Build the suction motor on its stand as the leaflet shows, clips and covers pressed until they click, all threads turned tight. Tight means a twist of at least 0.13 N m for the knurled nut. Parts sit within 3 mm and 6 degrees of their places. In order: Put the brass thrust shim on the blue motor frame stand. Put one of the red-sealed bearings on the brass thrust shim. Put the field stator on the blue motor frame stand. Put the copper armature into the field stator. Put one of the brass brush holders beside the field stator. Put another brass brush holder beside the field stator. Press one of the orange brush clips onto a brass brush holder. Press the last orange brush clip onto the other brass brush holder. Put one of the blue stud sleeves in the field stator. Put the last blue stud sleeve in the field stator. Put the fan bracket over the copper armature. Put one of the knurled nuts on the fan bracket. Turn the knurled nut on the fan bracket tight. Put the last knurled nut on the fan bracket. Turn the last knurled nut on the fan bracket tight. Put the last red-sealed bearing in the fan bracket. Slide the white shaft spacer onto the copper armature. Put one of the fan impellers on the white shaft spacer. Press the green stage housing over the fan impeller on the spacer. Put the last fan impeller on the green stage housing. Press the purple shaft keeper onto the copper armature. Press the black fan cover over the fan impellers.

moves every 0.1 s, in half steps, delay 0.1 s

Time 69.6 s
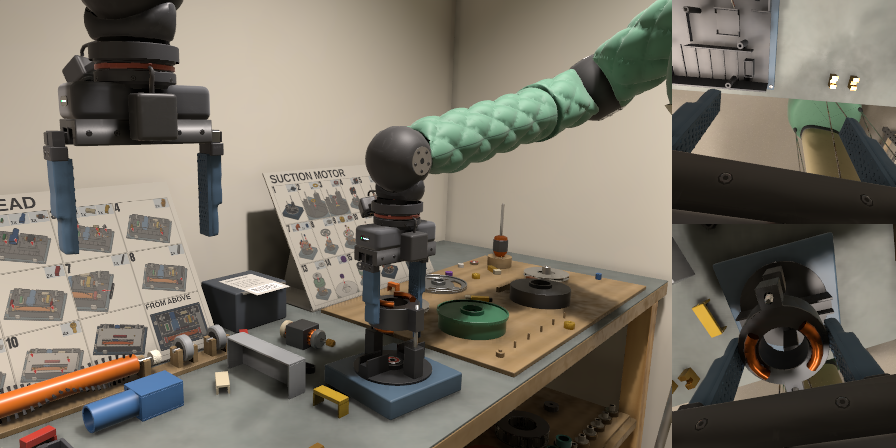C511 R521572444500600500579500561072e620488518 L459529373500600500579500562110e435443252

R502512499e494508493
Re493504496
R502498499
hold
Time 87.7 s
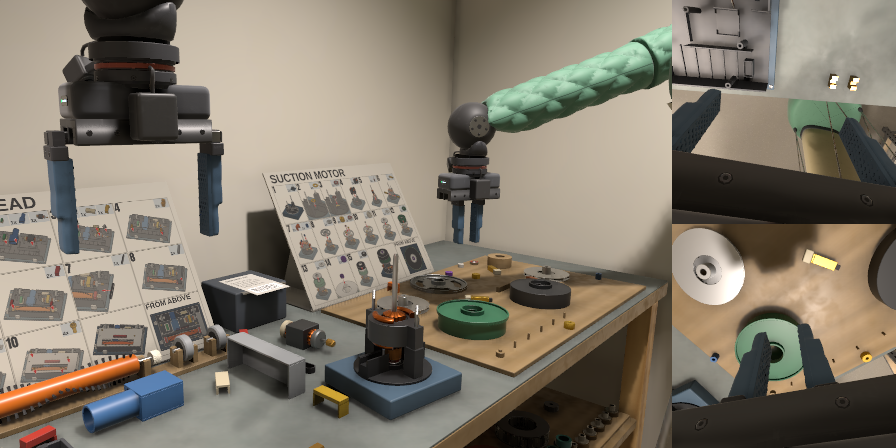C511 R564561525500600500592500538026e682459525 L459529373500600500579500562110e435443252

R558526600500510500500
R556524600502510499500
R556526600502510499500
R555524596500510500503e501508498
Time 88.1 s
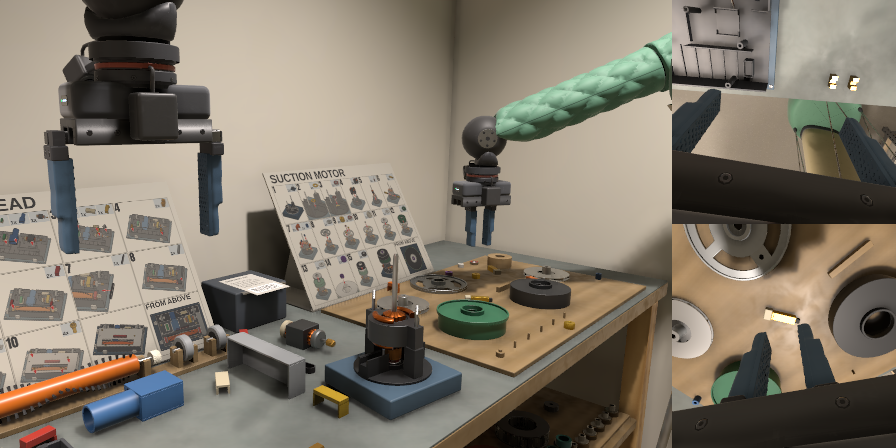C511 R576567546500600500595500531026e688459523 L459529373500600500579500562110e435443252

R557526596500510500500e498508499
R555526596502510501500e494510500
R555526596502510501500e488514501
R555522596502510499500e480514504
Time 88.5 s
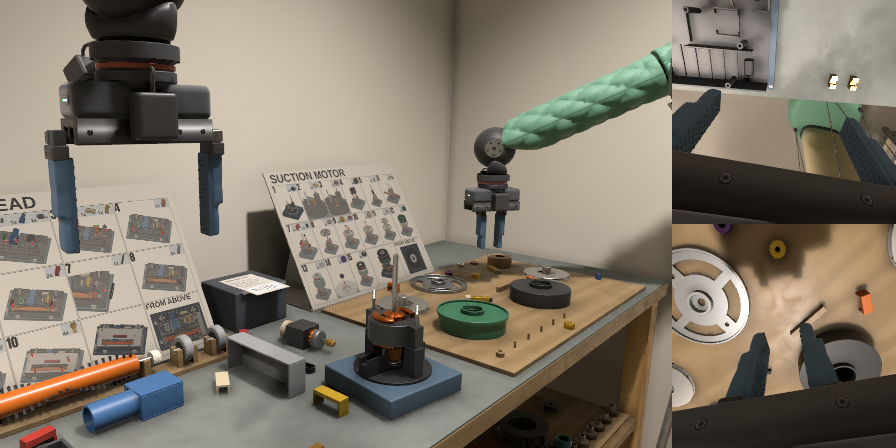C511 R587573567500600500597500524029e691460522 L459529373500600500579500562110e435442252

R552522591500510500500e474516505
R543520577500508500500e471518506
R529524548
R515524523502502499500
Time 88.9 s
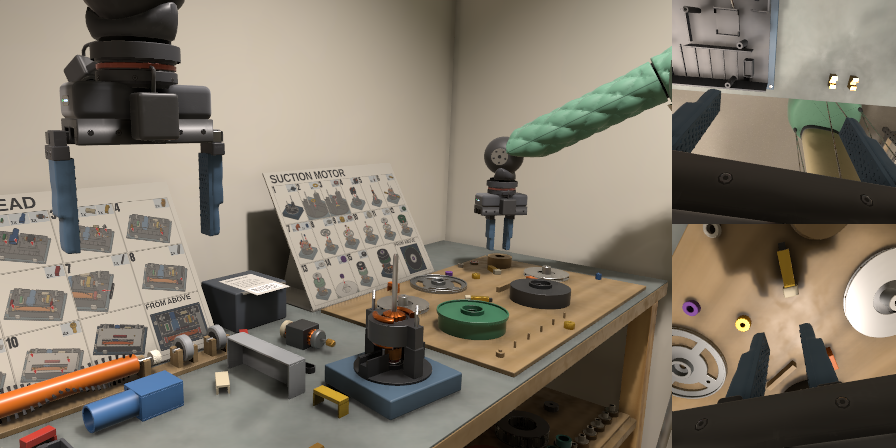C511 R597579586500600499598500518029e688462522 L459529373500600500579500562110e435443252

R506514505502502499500
hold
R499496498
hold
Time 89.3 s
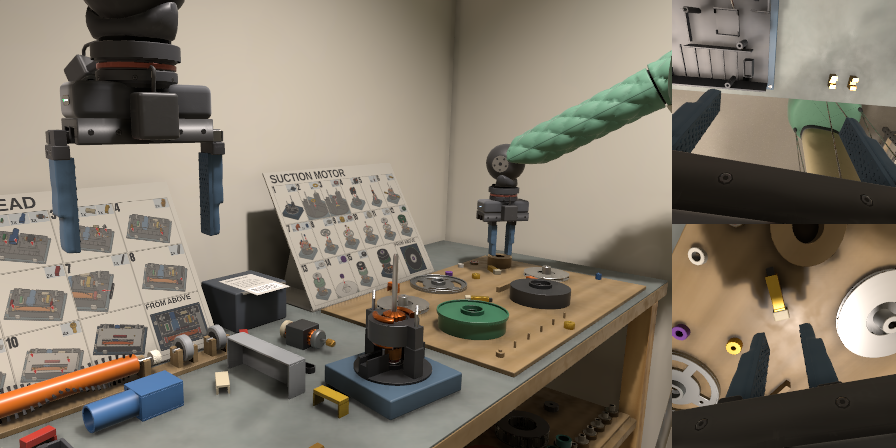C511 R599582589500600500599500516029e687464522 L459529373500600500579500562110e435443252

hold
hold
hold
R499496496
R499496496
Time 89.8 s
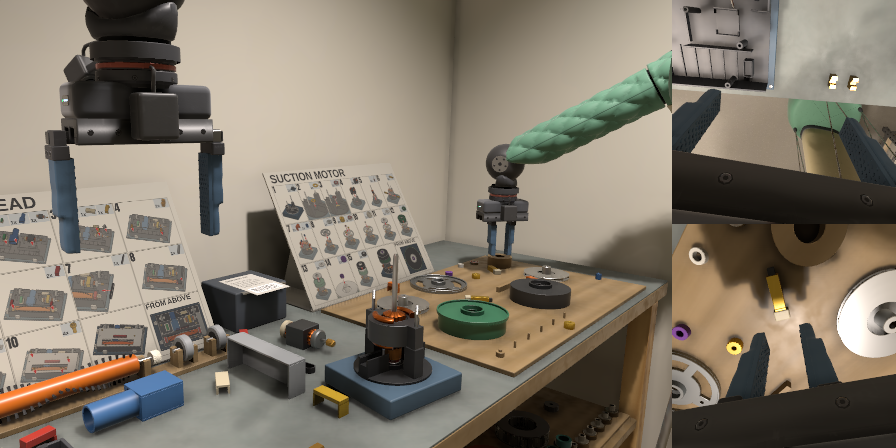C511 R599583589500600500599500516029e687464522 L459529373500600500579500562110e435443252

hold
hold
R502512499
R502528499
R499542498
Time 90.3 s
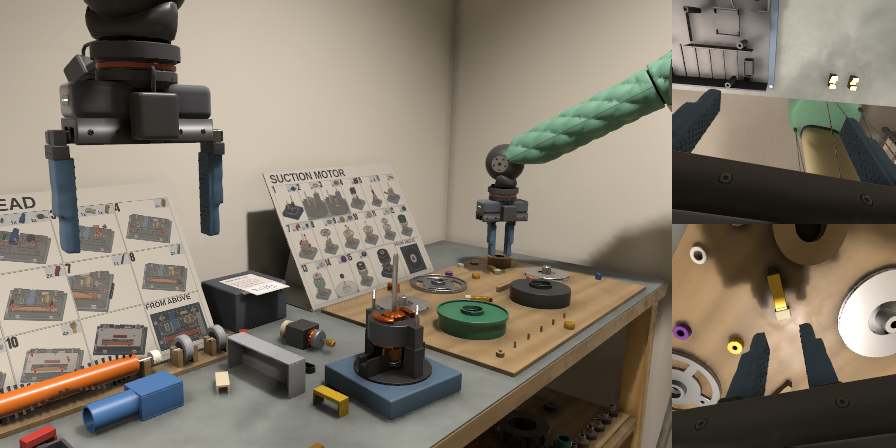C511 R598583589500600500599500516029e686465522 L459529373500600500579500562110e435443252

R499546498
R501538498
R503524497
R503510497
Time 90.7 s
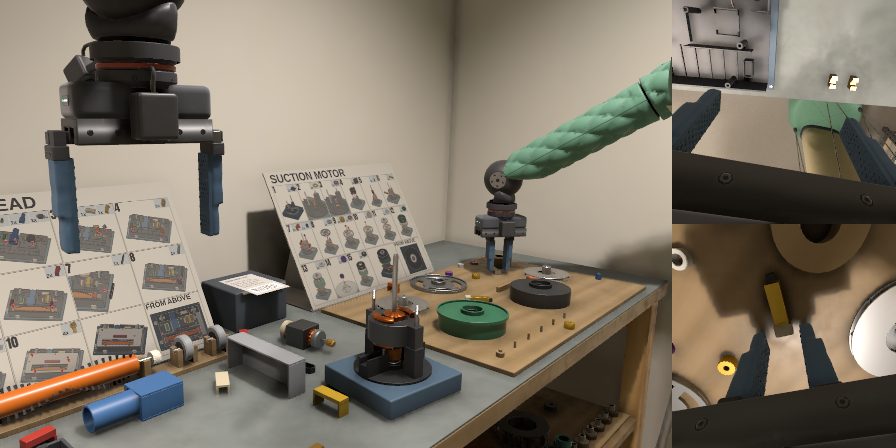C511 R598593589500600500599500516029e683470522 L459529373500600500579500562110e435443252

hold
hold
R502496499500500500471
hold
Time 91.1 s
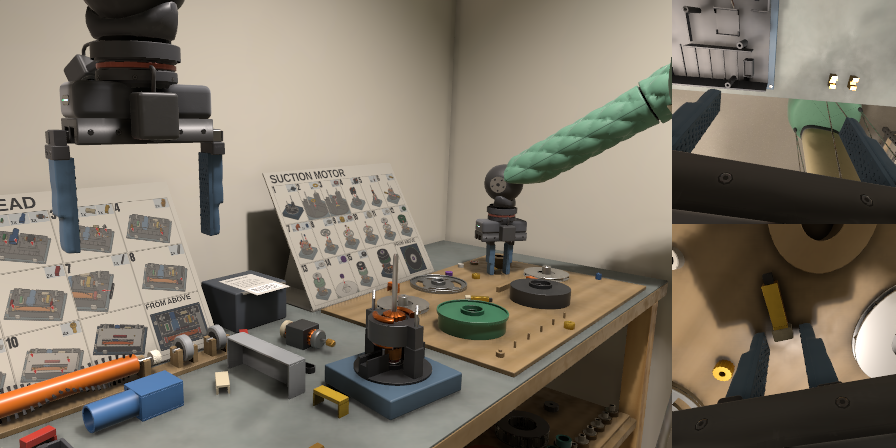C511 R598594589500600500599500516029e682471522 L459529373500600500579500562110e435443252

hold
hold
hold
hold
R501480498e489494505
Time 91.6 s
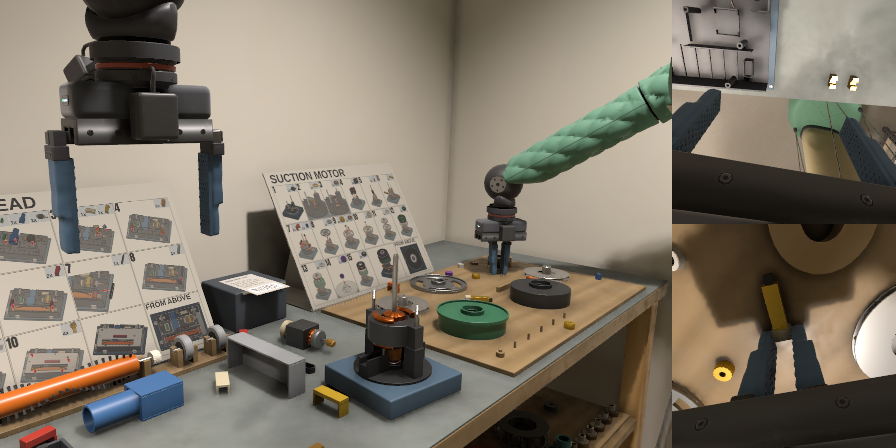C511 R598594589500600500599500516016e682471522 L459529373500600500579500562110e435443252

R499462498e495482506
R498436494
R496428485500498500500
R489430468500488500500
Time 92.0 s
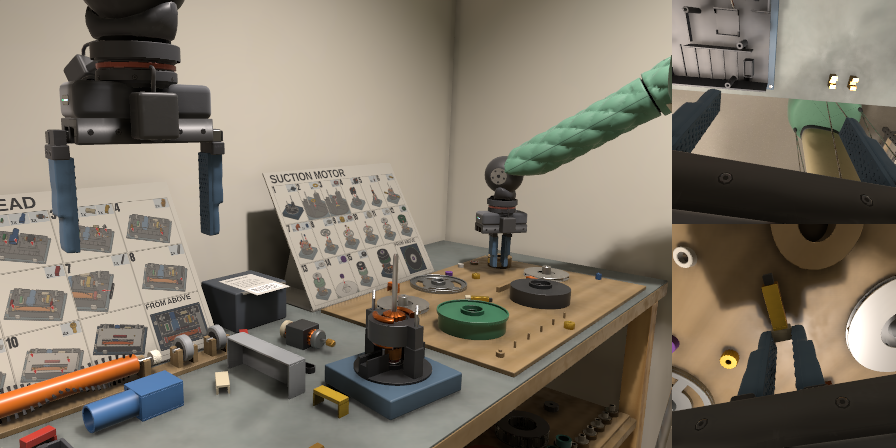C511 R598588589500600500599500516016e685466522 L459529373500600500579500562110e435442252

R479448450500476500500
R470468434500466500500
R463484423498462501500e493494504
R461494416498462501500e485498506
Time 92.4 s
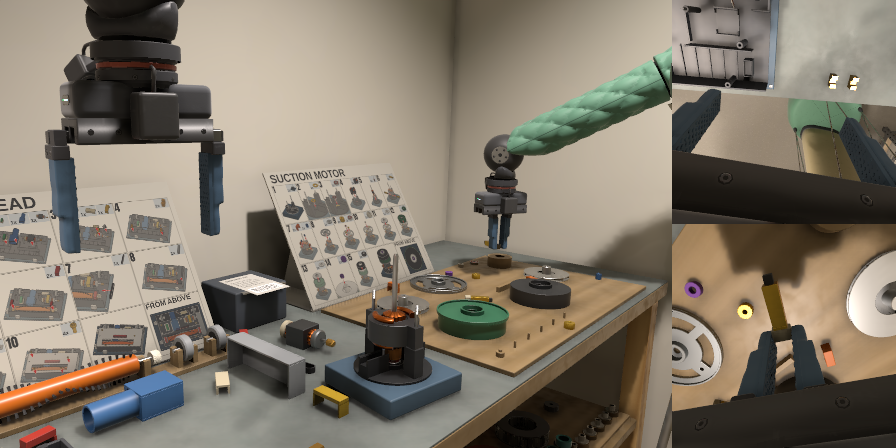C511 R594576579500600501595500531016e691461522 L459529373500600500579500562110e435442252

R460494414500462500500e488502503
R463494415500462500500e487504504
R462494413500460500500e481504506
R463492415500462500500e479504506
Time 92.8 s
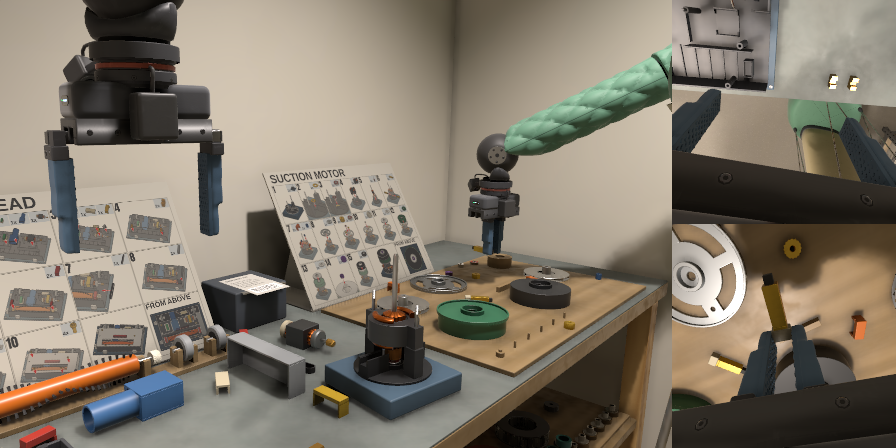C511 R586576562500600501583500556016e690460522 L459529373500600500579500562110e435443252

R465494414498462501500e475506507
R463496415498462501500
R463496415500462500500
R462496413500460500500
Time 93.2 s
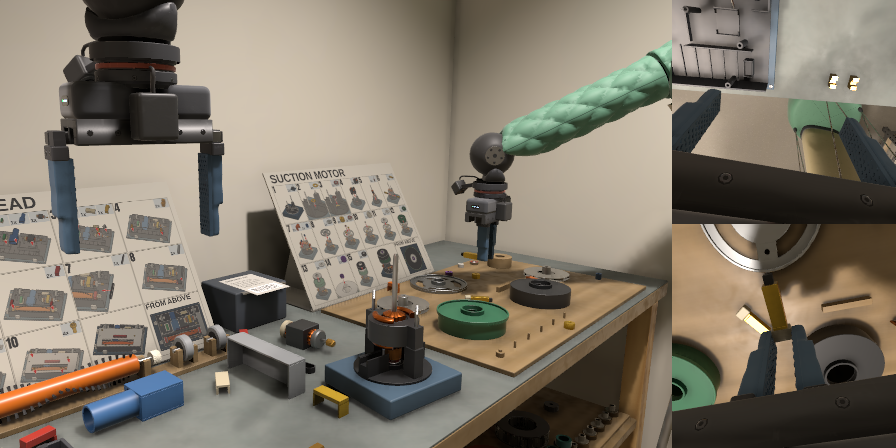C511 R578575544500600500564500577016e688460523 L459529373500600500579500562110e435443252

R463494417500462500500
R463494415500462500500e455508511
R465494414500462500500e453506511
R463494415498460501500e453506511
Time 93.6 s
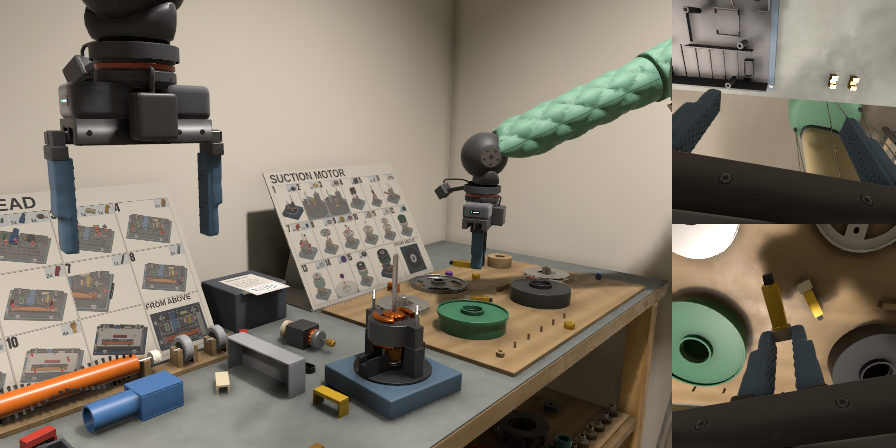C511 R570574526500600501539499592016e683462524 L459529373500600500579500562110e435443252

R463494415498462501500
R463494417500462500500
R463494415500462500500
R463496417500462500500
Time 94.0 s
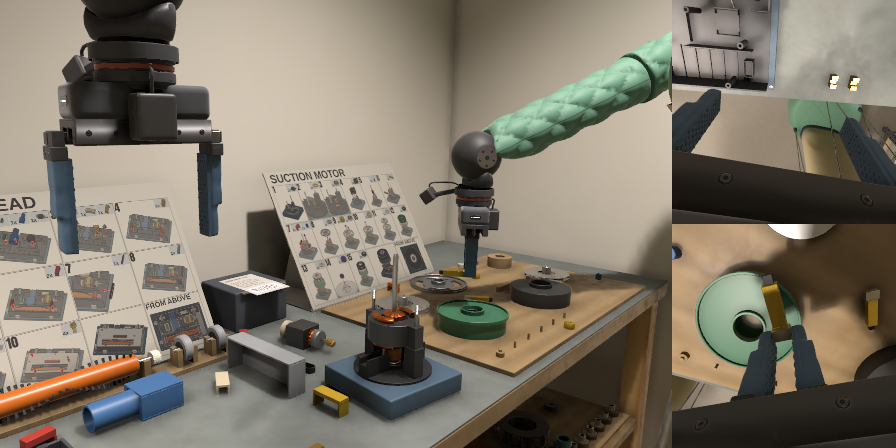C511 R561574508500600500512500599016e674463526 L459529373500600500579500562110e435443252

R465494414498462501500e436510508
R465494416500462500500e431508507
R464494419500462500500e429510506
R464496413500460500500e424514503
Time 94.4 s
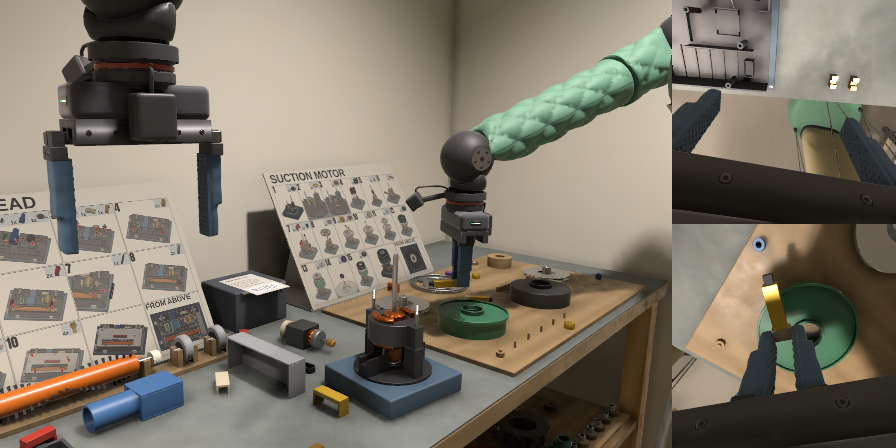C511 R553573491500600500484500599016e663465527 L459529373500600500579500562110e435443252

R463494415500460500500
R463494415498462501500
R465496416498462501500
R469496423500464500500e422510496
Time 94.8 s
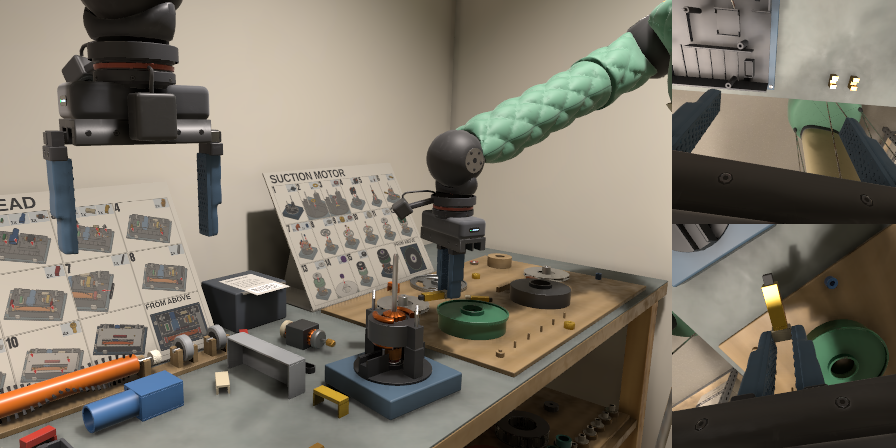C511 R545572473500600500457500590016e648468528 L459529373500600500579500562110e435443252

R473498437500468500500e428506496
R484508459500480500500
R494518481
R501524496
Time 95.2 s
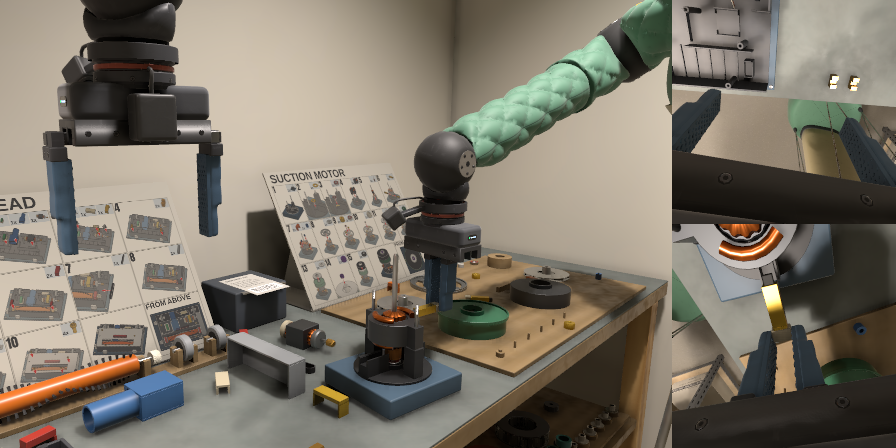C511 R539573460501600500438500578016e635470527 L459529373500600500579500562110e435443252

R504524499
R504516499
hold
hold
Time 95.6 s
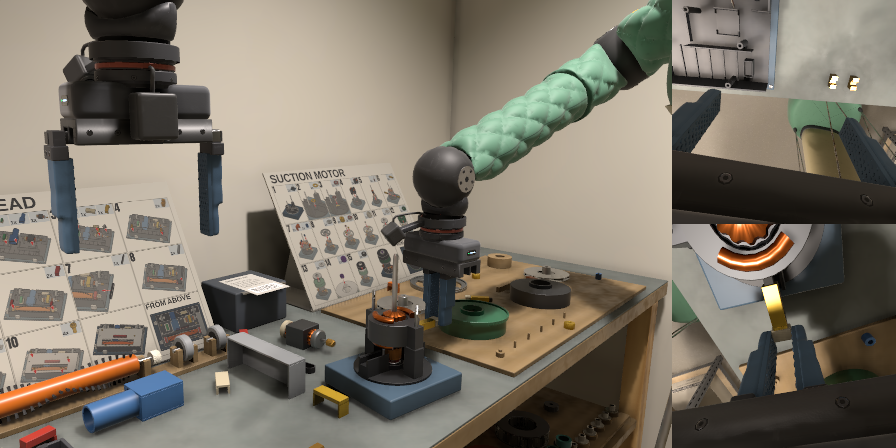C511 R539578459500600500438500578016e634473526 L459529373500600500579500562110e435443252

hold
hold
hold
R504498501
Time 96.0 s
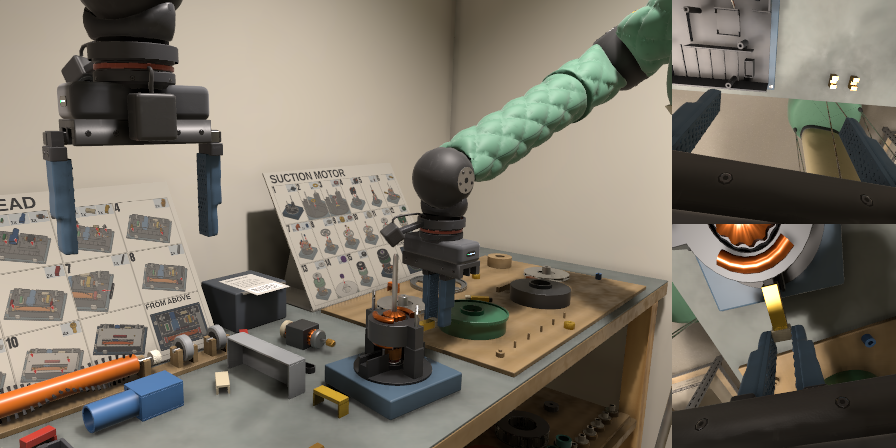C511 R539578459500600500438500578016e634473526 L459529372500600500579500562110e435443252

hold
R504498501
hold
hold
R502506499
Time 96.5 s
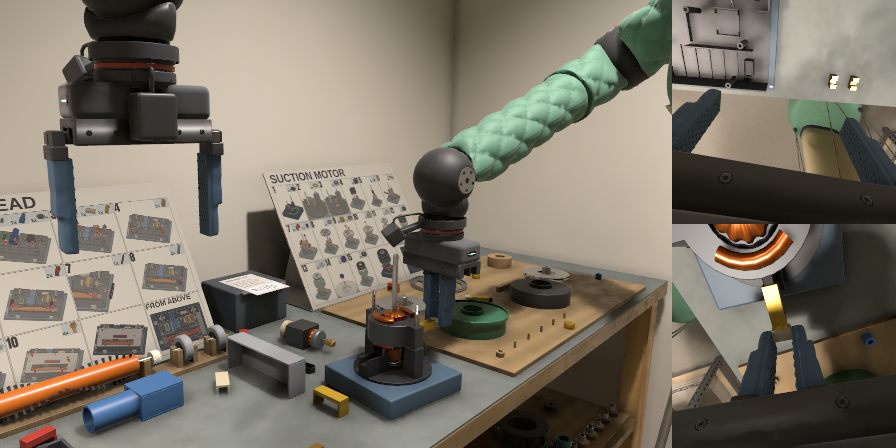C511 R539578459500600500438500578016e634473526 L459529373500600500579500562110e435443252

R502516499501500502500
R502516499
R504512499
R504510499
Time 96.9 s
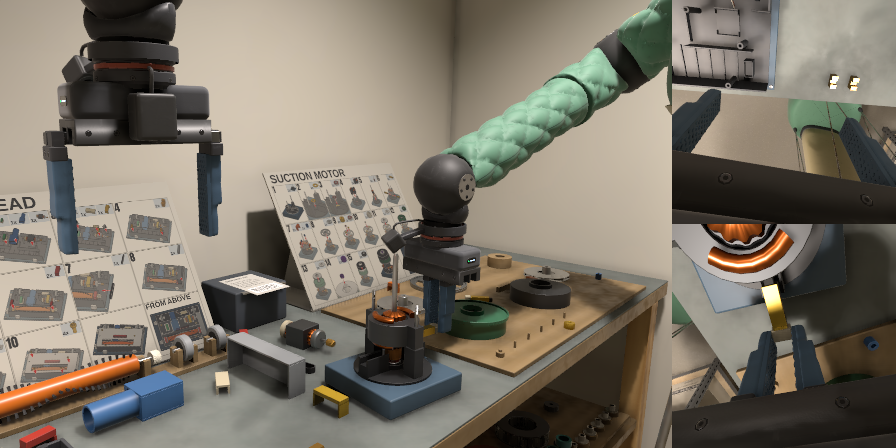C511 R539581459500600500438500578016e634475525 L459529373500600500579500562110e435443252

R502510499
R502510499
R502508499
R502504499
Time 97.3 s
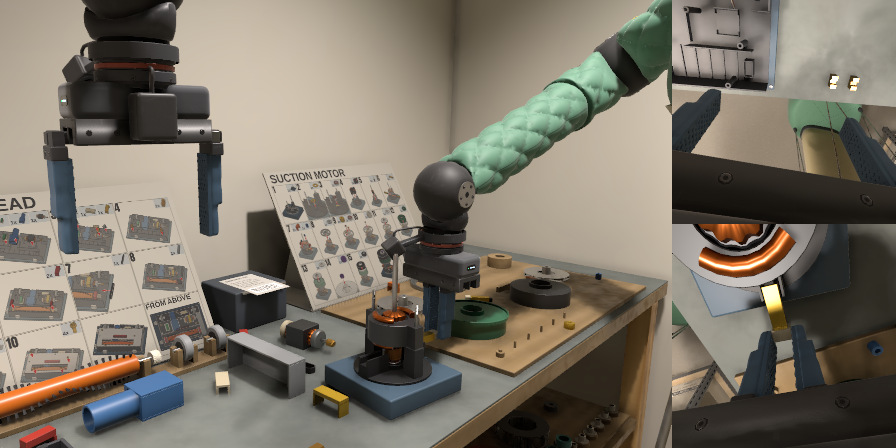C511 R539583459500600500438500578016e634476524 L459529373500600500579500562110e435443252

hold
hold
hold
R496498493
R488498487500502500500
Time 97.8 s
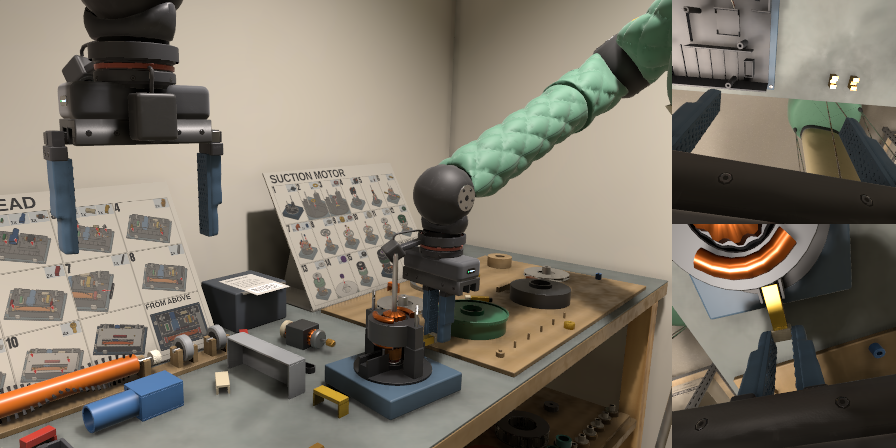C511 R539584459500600500438500578016e634477524 L459529373500600500579500562110e435443252

R483498484e465502495
R483498484e467502495
R486498487
R491498492
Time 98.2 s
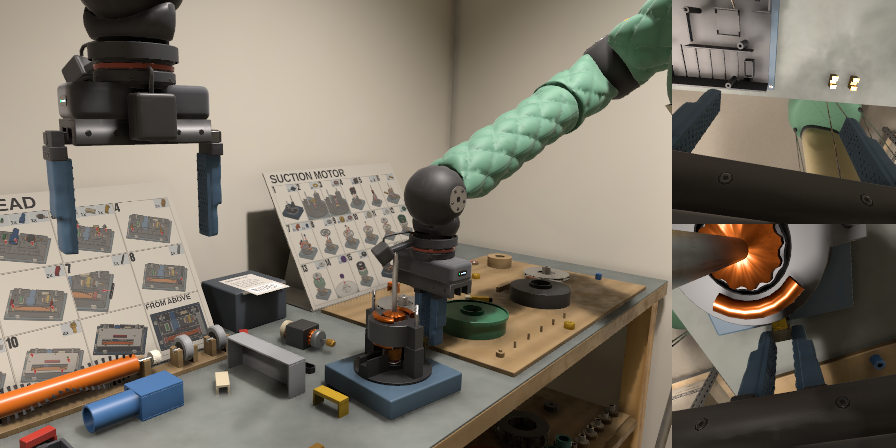C511 R535584456500600500438500579016e629478523 L459529373500600500579500562110e435443252

hold
hold
hold
hold
